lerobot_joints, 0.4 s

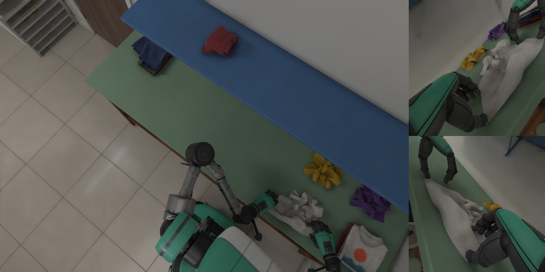R joints 92 106 -103 129 125 -20 -56, 419 -281 25, 25 24 -94, 69 64 34, 40, tips 15 19 125, 21 74 126, 4 75 126, -13 75 121, -27 77 109. L joints 109 25 -119 136 14 -76 108, 403 -52 25, 31 -15 -94, -85 40 -34, 40, tips 14 -19 125, 21 -74 125, 4 -74 125, -13 -75 121, -28 -77 109. Torso joints 162. Base. Camera 218 193 1219, 21 17 -96, 60 -80 0
{"right_j1.pos": 92.0, "right_j2.pos": 106.2, "right_j3.pos": -103.5, "right_j4.pos": 129.5, "right_j5.pos": 124.8, "right_j6.pos": -19.8, "right_j7.pos": -55.9, "right_grip.pos": 42, "right_thumb_x.pos": 14.7, "right_thumb_y.pos": 19.0, "right_thumb_z.pos": 125.1, "right_index_x.pos": 20.7, "right_index_y.pos": 74.3, "right_index_z.pos": 125.8, "right_middle_x.pos": 4.1, "right_middle_y.pos": 74.7, "right_middle_z.pos": 125.6, "right_ring_x.pos": -12.6, "right_ring_y.pos": 74.9, "right_ring_z.pos": 121.3, "right_little_x.pos": -27.4, "right_little_y.pos": 77.2, "right_little_z.pos": 108.8, "left_j1.pos": 109.2, "left_j2.pos": 24.8, "left_j3.pos": -119.3, "left_j4.pos": 135.7, "left_j5.pos": 14.1, "left_j6.pos": -75.8, "left_j7.pos": 108.0, "left_grip.pos": 42, "left_thumb_x.pos": 14.1, "left_thumb_y.pos": -19.4, "left_thumb_z.pos": 124.6, "left_index_x.pos": 21.4, "left_index_y.pos": -74.5, "left_index_z.pos": 125.4, "left_middle_x.pos": 4.2, "left_middle_y.pos": -74.1, "left_middle_z.pos": 125.1, "left_ring_x.pos": -12.6, "left_ring_y.pos": -74.7, "left_ring_z.pos": 121.4, "left_little_x.pos": -27.5, "left_little_y.pos": -77.0, "left_little_z.pos": 109.0, "t1.pos": 162.2, "forward.pos": 0.0, "left.pos": 0.0, "turn_left.pos": 0.0}

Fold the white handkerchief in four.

{"right_j1.pos": 86.7, "right_j2.pos": 103.0, "right_j3.pos": -95.6, "right_j4.pos": 129.1, "right_j5.pos": 111.5, "right_j6.pos": -24.9, "right_j7.pos": -41.2, "right_grip.pos": 59, "right_thumb_x.pos": 11.8, "right_thumb_y.pos": 2.8, "right_thumb_z.pos": 124.9, "right_index_x.pos": 20.7, "right_index_y.pos": 74.2, "right_index_z.pos": 125.8, "right_middle_x.pos": 4.1, "right_middle_y.pos": 74.7, "right_middle_z.pos": 125.5, "right_ring_x.pos": -12.6, "right_ring_y.pos": 75.0, "right_ring_z.pos": 121.3, "right_little_x.pos": -27.4, "right_little_y.pos": 77.2, "right_little_z.pos": 108.7, "left_j1.pos": 113.7, "left_j2.pos": 27.8, "left_j3.pos": -119.7, "left_j4.pos": 133.7, "left_j5.pos": 22.6, "left_j6.pos": -60.8, "left_j7.pos": 97.3, "left_grip.pos": 56, "left_thumb_x.pos": 5.5, "left_thumb_y.pos": -4.9, "left_thumb_z.pos": 123.6, "left_index_x.pos": 21.0, "left_index_y.pos": -74.3, "left_index_z.pos": 125.9, "left_middle_x.pos": 4.4, "left_middle_y.pos": -74.3, "left_middle_z.pos": 125.0, "left_ring_x.pos": -12.7, "left_ring_y.pos": -74.4, "left_ring_z.pos": 121.3, "left_little_x.pos": -27.5, "left_little_y.pos": -77.0, "left_little_z.pos": 109.0, "t1.pos": 161.6, "forward.pos": 0.0, "left.pos": 0.1, "turn_left.pos": 0.0}
